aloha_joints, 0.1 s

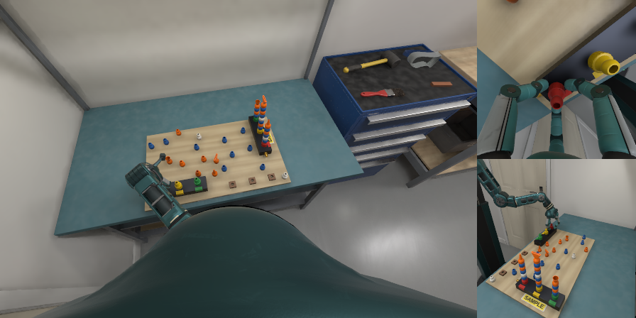R joints -43 18 83 -9 -62 -165, 436 309 64, 0 0 -100, -87 -50 0, 32, tips 0 -24 153, 21 12 152, -21 12 152. Torso joints 810. Base. Camera 97 -4 839, 51 -3 -86, -5 -100 0
[-0.748, 0.315, 1.443, -0.165, -1.080, -2.888, 0.22, 0.000, -0.024, 0.153, 0.021, 0.012, 0.152, -0.021, 0.012, 0.152, 0.810, 0.000, 0.000, 0.000]

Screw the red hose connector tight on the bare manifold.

[-0.739, 0.307, 1.451, -0.119, -1.065, -2.957, 0.22, 0.000, -0.025, 0.152, 0.022, 0.012, 0.153, -0.021, 0.013, 0.152, 0.810, 0.000, 0.000, 0.000]
